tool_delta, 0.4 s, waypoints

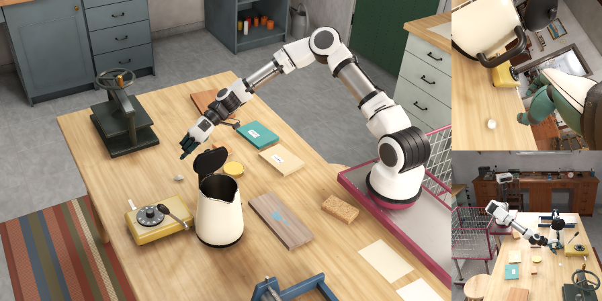R -139 1105 1349, -58 81 -9, -32 -33 -89, 29, tips 15 16 124, 15 77 125, 7 44 74, -10 41 66. Camera 1239, 0 63 78, 100 0 0

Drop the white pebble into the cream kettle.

R504481544518513467500t500499500i500500500m500500500r500500500
